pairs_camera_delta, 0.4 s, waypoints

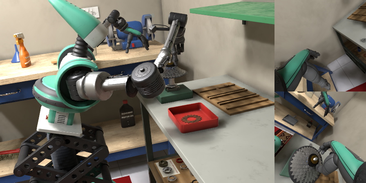R 163 -133 1363, 12 94 33, -5 -32 95, 42, tips 8 20 123, 24 78 125, 6 78 125, -10 40 66, -22 39 60. L 0 -236 1713, 12 94 32, -97 18 -18, 96, tips 15 12 123, 21 -106 124, 4 -106 125, -13 -107 122, -28 -104 102. Base. Camera 1315, -12 -94 -32

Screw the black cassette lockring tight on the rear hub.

R: position x=-17 y=+7 z=-13 rotation rx=-0.1 ry=-0.1 rz=+0.0 grip=+6 thumb thumb_x=+6 thumb_y=-5 thumb_z=+1 index index_x=+0 index_y=+0 index_z=+0 middle middle_x=+0 middle_y=+0 middle_z=+0 ring ring_x=+0 ring_y=+0 ring_z=+0 little little_x=+0 little_y=+0 little_z=+0 | L: position x=-1 y=+0 z=+0 | base forward=+0 left=+0 turn_left=+0.0
